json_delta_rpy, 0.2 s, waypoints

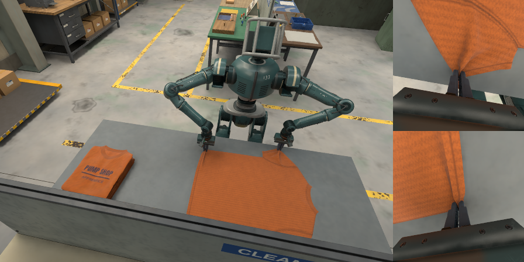R 321 -233 817, -1 1 -100, -1 -100 -1, 4. L 217 258 823, -1 0 -100, -2 -100 0, 4. Base. Camera 1263 -160 1906, -71 -10 -70, -17 98 3

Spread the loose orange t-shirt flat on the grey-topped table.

{"right": {"position": {"x": 3.2, "y": 0.0, "z": 8.0}, "rotation": {"roll": 0.0, "pitch": 1.0, "yaw": 0.0}}, "left": {"position": {"x": 6.0, "y": 0.0, "z": 17.0}, "rotation": {"roll": 0.1, "pitch": 0.0, "yaw": 0.0}, "grip": 0.06}, "base": {"forward": -0.2, "left": 0.1, "turn_left": 0.0}}
